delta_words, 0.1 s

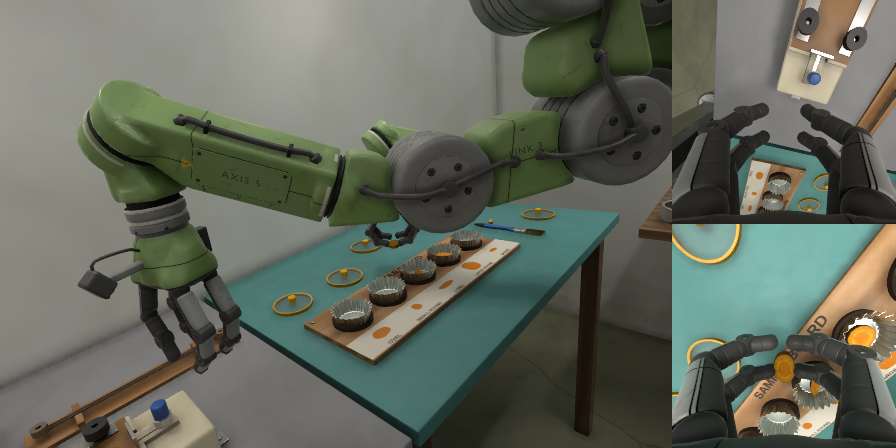R 92 351 881, 1 100 7, 98 0 -18, 7, tips 19 -13 128, 18 10 126, -18 18 129, -18 -18 129. L -202 248 387, 0 100 0, -84 0 54, 34, tips 19 26 147, 18 -25 147, -18 -25 147, -18 25 146. Base. Camera 413, -5 30 95, 99 15 0

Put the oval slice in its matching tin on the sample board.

R left 27 near 49 tipaway 0 open 1i500501499m500491496r500509496 L right 0 open 1i500500500m500500500r500501500 B500500500
